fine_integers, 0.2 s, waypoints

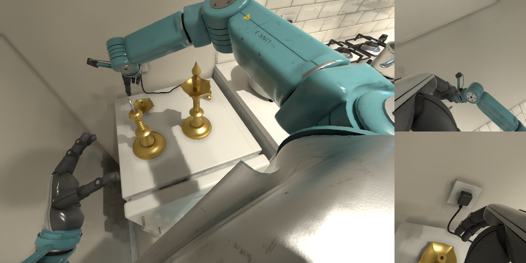R 661 -214 161, 21 20 -96, 67 -75 -1, 58, tips 15 10 124, 24 83 126, 6 84 126. L 347 -6 279, 0 -94 35, -100 0 0, 96, tips 15 12 123, 21 -106 124, 4 -106 125. Base. Head -43 53. Camera 104 -50 562, 44 -40 -80, -68 -74 0
66061,-21377,16070,-28077,-10679,-4133,5809,1472,1021,12449,2387,8295,12582,649,8366,12577,34723,-604,27857,9456,-9427,13524,9600,1520,1198,12310,2119,-10566,12424,411,-10620,12530,0,0,0,-7427,9291

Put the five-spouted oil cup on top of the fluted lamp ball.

66543,-24749,7994,-29404,-7314,-4748,5824,1478,1084,12448,2385,8313,12582,645,8418,12578,34668,-625,27881,9511,-9471,13435,9600,1520,1198,12310,2119,-10566,12424,411,-10620,12530,-40,-7,-5,-7262,9196
